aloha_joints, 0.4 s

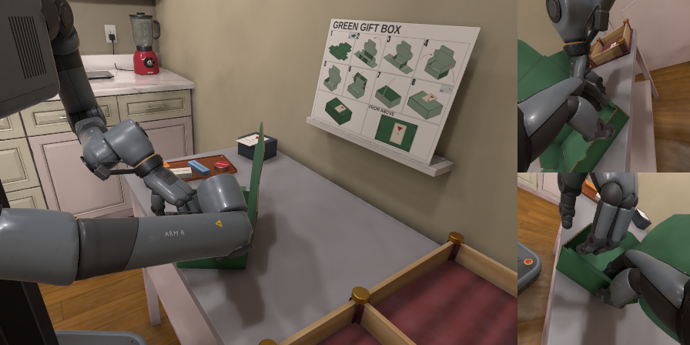R joints 39 38 -59 73 -90 54 111, 495 -40 46, 2 -5 -100, -2 100 -5, 5, tips 16 37 122, 25 59 124, 6 59 123, -14 59 120. L joints -2 22 -57 119 -16 -66 42, 396 -15 90, 7 -3 -100, -92 38 -8, 39, tips 17 -19 124, 26 -73 124, 6 -75 124, -15 -75 121. Torso joints 761. Base. Camera 559 -601 529, 2 89 -45, 100 0 4
[-0.041, 0.385, -0.997, 2.070, -0.285, -1.151, 0.727, 0.40, 0.017, -0.019, 0.124, 0.026, -0.073, 0.124, 0.006, -0.075, 0.124, -0.015, -0.075, 0.121, 0.679, 0.672, -1.022, 1.277, -1.563, 0.934, 1.936, 0.05, 0.016, 0.037, 0.122, 0.025, 0.059, 0.124, 0.006, 0.059, 0.123, -0.014, 0.059, 0.120, 0.761, 0.000, 0.000, 0.000]

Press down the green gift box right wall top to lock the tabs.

[-0.037, 0.380, -0.999, 2.025, -0.274, -1.142, 0.728, 0.41, 0.016, -0.018, 0.124, 0.026, -0.076, 0.125, 0.006, -0.075, 0.125, -0.015, -0.075, 0.121, 0.680, 0.663, -1.022, 1.258, -1.559, 0.937, 1.926, 0.00, 0.018, 0.045, 0.120, 0.025, 0.055, 0.123, 0.006, 0.055, 0.121, -0.014, 0.057, 0.120, 0.760, 0.000, 0.000, 0.000]
